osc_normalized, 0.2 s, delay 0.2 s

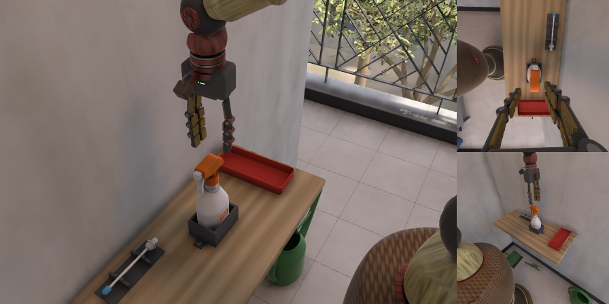R 502 -197 1140, 0 -1 -100, 96 -30 0, 55. Base. Camera 316 489 1715, 17 -74 -65, -98 -20 -2

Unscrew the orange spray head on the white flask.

[0.004, 0.006, 0.002, 0.000, 0.000, 0.000, 0.17, 0.000, 0.000, 0.000]
